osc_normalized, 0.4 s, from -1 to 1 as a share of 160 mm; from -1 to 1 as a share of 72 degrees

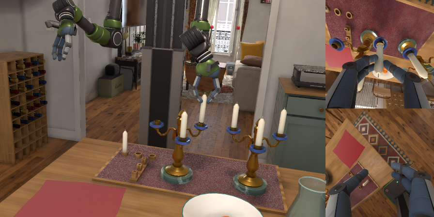R 539 -319 417, 34 -7 -94, -64 -75 -17, 51, tips 0 -35 145, 12 33 146, -12 33 146. L 597 288 310, 27 -1 -96, -9 100 -3, 10, tips 0 15 144, 12 -12 147, -12 -13 146. Base. Camera 1792 324 632, -94 -15 -30, -18 98 6

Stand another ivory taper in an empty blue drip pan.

[0.000, 0.000, 0.000, 0.000, 0.000, 0.000, 0.19, 0.000, 0.000, 0.000, 0.000, 0.000, 0.000, 0.000, 0.000, 0.000, 0.002, -0.001, -0.041, 0.000, 0.000, 0.000, 1.00, 0.000, 0.000, 0.000, 0.000, 0.000, 0.000, 0.000, 0.000, 0.000, 0.000, 0.000, 0.000]
